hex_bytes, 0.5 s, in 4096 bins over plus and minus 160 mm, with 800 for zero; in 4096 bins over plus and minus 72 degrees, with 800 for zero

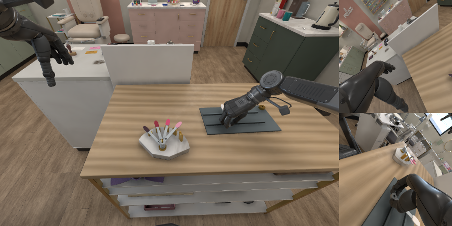R 261 474 413, -2 99 10, -98 0 -22, 12, tips 15 32 124, 25 59 125, 6 60 125, -10 40 59, -21 39 53. L -298 197 366, 0 100 0, 13 0 -99, 96, tips 15 12 123, 21 -106 124, 4 -106 125, -13 -107 122, -28 -104 102. Camera 517, 0 70 71, 100 -1 0

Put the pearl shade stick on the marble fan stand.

82DAF14F58287FE98DFFF8008117F37F77F47FE8027F37F680180E7F27F78197E3800800800800800800000800800800800800800800800800800800800800800800
